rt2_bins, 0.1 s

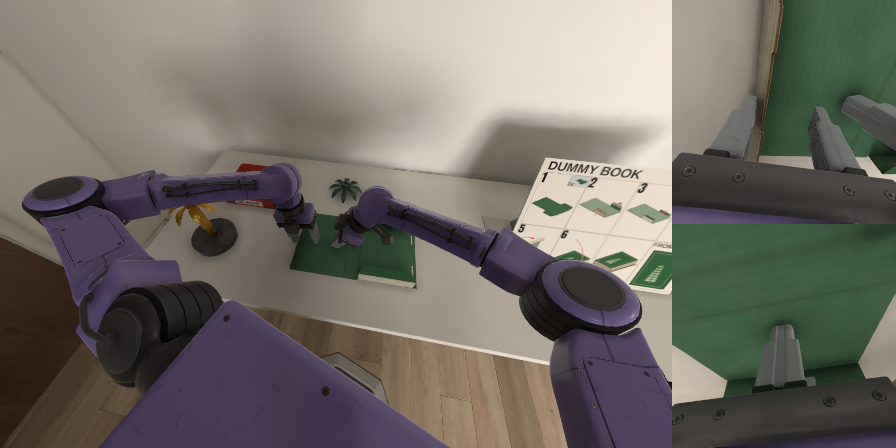R 423 214 20, -15 41 -90, -94 -34 0, 0. L 382 294 42, 6 -15 -99, 34 -93 16, 54. Base. Head 30 53. Camera 113 37 584, 52 30 -80, 50 -87 0

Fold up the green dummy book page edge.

0 129 123 142 125 119 127 255 128 130 128 130 128 128 109 128 128 128 128 128
